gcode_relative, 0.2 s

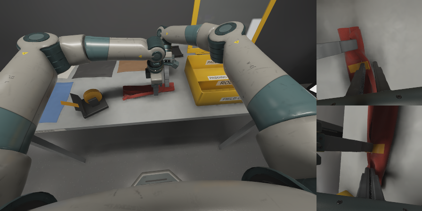R 621 -106 884, -64 0 -77, 77 -1 -64, 2. L 585 -39 877, 10 0 -100, -100 0 -10, 22. Base. Head -6 54. Camera 128 -7 1385, 58 -6 -82, -10 -100 0

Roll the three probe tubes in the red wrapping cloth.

T1 G91 G1 X0.4 Y-0.5 Z-0.2 A0.0 B0.0 C0.0 S0.0
T2 G91 G1 X-1.1 Y-0.6 Z10.9 A-0.1 B-1.4 C0.0 S22.1
